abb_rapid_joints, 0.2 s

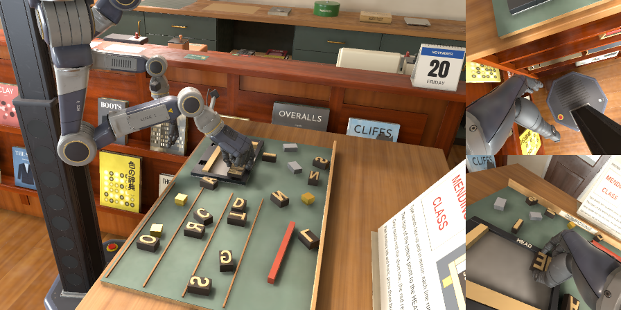R joints 58 -1 -74 105 -11 -66 33, 463 -107 41, 8 19 -98, 97 -22 3, 25, tips 15 19 124, 15 73 126, 7 45 62, -10 43 55, -22 41 51. L joints 20 -42 -15 125 -1 -80 1, 164 126 -9, -52 -22 -82, -84 -3 54, 96, tips 15 12 123, 21 -106 124, 4 -106 125, -13 -107 122, -28 -104 102. Torso joints 672. Base. Camera 492 -1079 645, -4 86 -51, 100 6 3
T_ROB_R: MoveAbsJ [57.7,-0.8,-73.5,105.0,-10.7,-65.6,33.2], vmax, fine, tool0;
T_ROB_R: g_MoveTo 25.0;
T_ROB_R: Set_thumb [15.0,18.8,124.4];
T_ROB_R: Set_index [15.0,72.7,125.7];
T_ROB_R: Set_middle [6.6,44.8,62.4];
T_ROB_R: Set_ring [-9.9,43.3,55.4];
T_ROB_R: Set_little [-21.8,41.4,50.9];
T_ROB_L: MoveAbsJ [19.7,-42.2,-15.3,125.0,-0.5,-80.0,0.5], vmax, fine, tool0;
T_ROB_L: g_MoveTo 96.0;
T_ROB_L: Set_thumb [15.1,12.0,123.1];
T_ROB_L: Set_index [21.1,-105.7,124.2];
T_ROB_L: Set_middle [4.0,-106.2,125.3];
T_ROB_L: Set_ring [-12.5,-106.9,121.5];
T_ROB_L: Set_little [-28.1,-104.4,102.2];
Set_torso [671.5];
Set_base [0.0,0.0,0.0];

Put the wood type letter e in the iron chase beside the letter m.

T_ROB_R: MoveAbsJ [56.9,0.8,-74.0,106.1,-10.1,-67.4,34.6], vmax, fine, tool0;
T_ROB_R: g_MoveTo 28.4;
T_ROB_R: Set_thumb [15.0,15.8,124.4];
T_ROB_R: Set_index [15.0,75.7,125.7];
T_ROB_R: Set_middle [6.6,44.9,62.4];
T_ROB_R: Set_ring [-10.1,43.6,55.1];
T_ROB_R: Set_little [-21.3,41.0,51.8];
Set_base [0.1,0.0,0.0];
